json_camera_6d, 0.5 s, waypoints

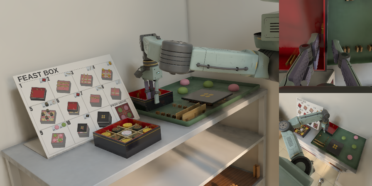R 63 25 1351, 10 96 28, 62 16 -77, 24. Base. Camera 458, -10 -96 -28
{"arm": {"position": [0.063, 0.025, 1.351], "rotation": [0.776, -0.250, 0.579, 0.622, 0.155, -0.767], "gripper": 0.024}, "base": [0.000, 0.000, 0.000]}

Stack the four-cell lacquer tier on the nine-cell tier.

{"arm": {"position": [0.063, 0.033, 1.353], "rotation": [0.776, -0.250, 0.579, 0.622, 0.158, -0.767], "gripper": 0.000}, "base": [0.000, 0.000, 0.000]}
